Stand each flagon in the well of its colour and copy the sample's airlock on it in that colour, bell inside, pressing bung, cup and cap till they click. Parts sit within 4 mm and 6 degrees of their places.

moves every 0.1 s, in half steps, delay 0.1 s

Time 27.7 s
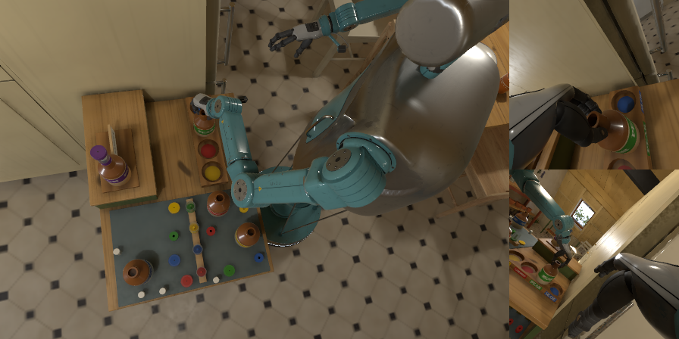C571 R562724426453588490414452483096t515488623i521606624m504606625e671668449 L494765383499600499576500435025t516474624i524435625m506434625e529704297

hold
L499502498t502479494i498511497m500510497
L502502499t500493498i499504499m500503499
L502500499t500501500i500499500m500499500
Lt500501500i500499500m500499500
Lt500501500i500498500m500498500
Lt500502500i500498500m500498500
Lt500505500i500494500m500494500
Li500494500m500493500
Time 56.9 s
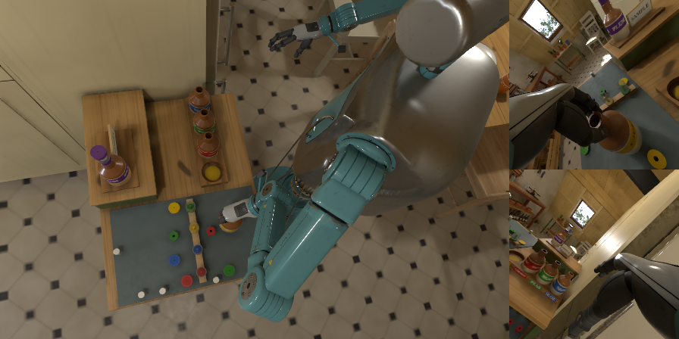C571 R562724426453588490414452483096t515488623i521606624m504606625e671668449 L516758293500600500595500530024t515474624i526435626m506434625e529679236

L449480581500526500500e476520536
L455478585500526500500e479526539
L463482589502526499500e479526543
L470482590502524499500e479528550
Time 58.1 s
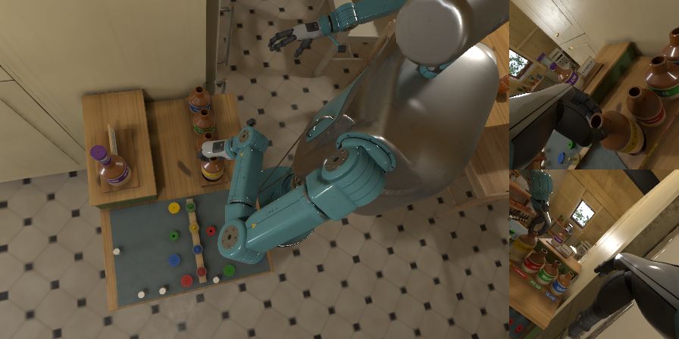C571 R562724426453588490414452483096t515488623i521606624m504606625e671669449 L503752337500600500600500495024t515474624i525435625m506434625e520693263

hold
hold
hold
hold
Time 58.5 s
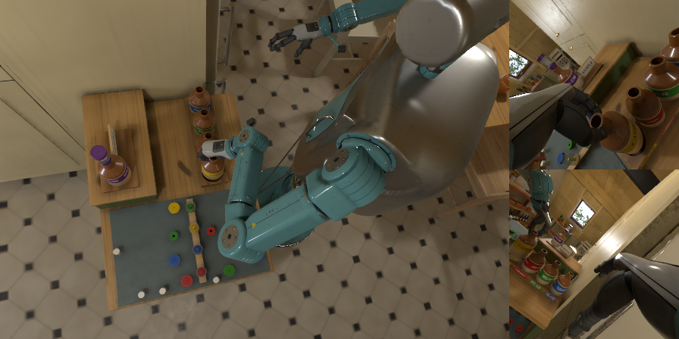C571 R562724426453588490414452483096t515488623i521606624m504606625e671669449 L503752337500600500600500495024t515474624i525435625m506434625e520693263

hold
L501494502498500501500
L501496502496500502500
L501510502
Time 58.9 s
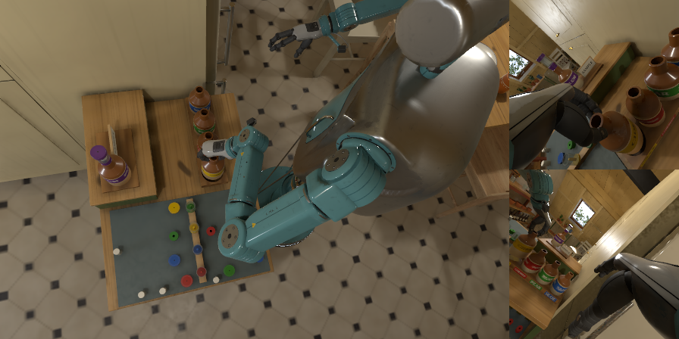C571 R562724426453588490414452483096t515488623i521606624m504606625e671669449 L503752337500600499600500495024t515474624i525435625m506434625e520693264

L501524502
L503532501
L500530500
L500526500500500500500
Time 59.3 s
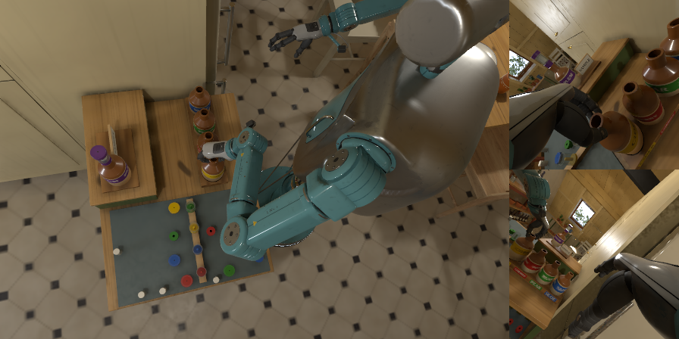C571 R562724426453588490414452483096t515488623i521606624m504606625e671669449 L503758337500600498600500495024t515474624i525435625m506434625e521695265

L500522500
L500514500
L500506500
L503502501
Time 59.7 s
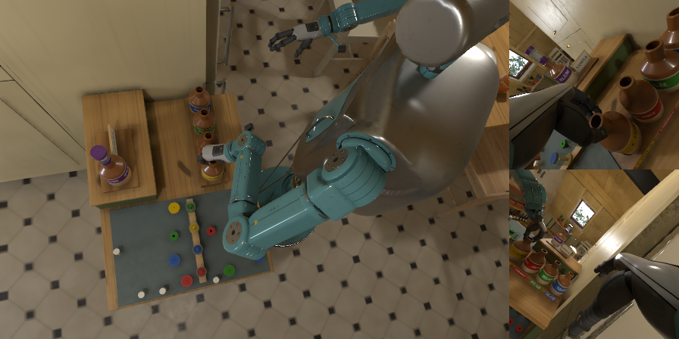C571 R562724426453588490414452483096t515488623i521606624m504606625e671669449 L503762337500600498600500495024t515474624i525435625m506434625e523697265

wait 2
L500504500t501486496i498508498m500507497
L500502500t501500500i500501500m500501500
Lt500501500i500499500m500499500
Lt500501500i500498500m500498500
Lt500501500i500498500m500498500
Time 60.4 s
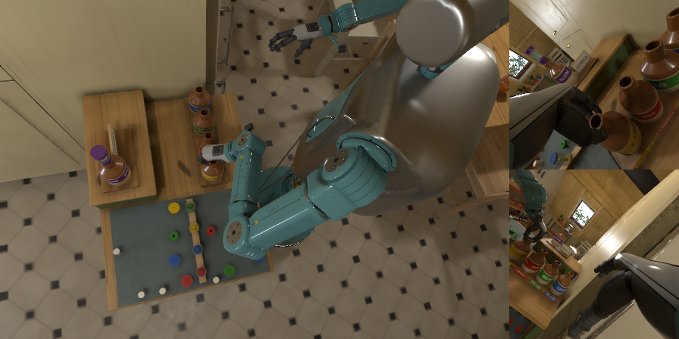C571 R562724426453588490414452483096t515488623i521606624m504606625e671669449 L503763337500600498600500495029t515477624i525433625m505432625e523697265

Lt500502500i500497500m500497500
Lt500506500i499493500m501493500
Lt500504500i499494500m501493500
Lm501497500
L500492500t500502500i500497500m500497500
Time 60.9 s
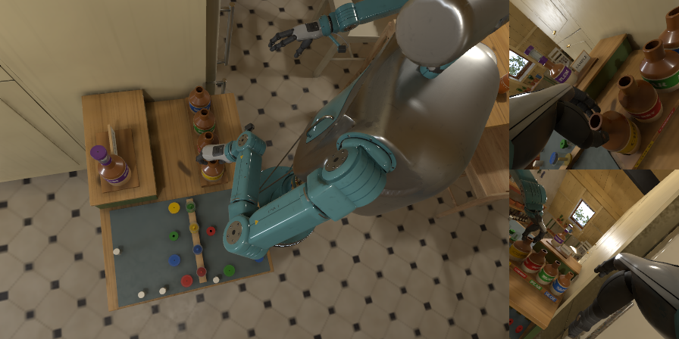C571 R562724426453588490414452483096t515488623i521606624m504606625e671669449 L503763337500600498600500495040t515481624i524427626m506425625e523697265

L500476500t500503500i500497500
L500464500i500497500e485486495
L500456500m500499500
L506460493
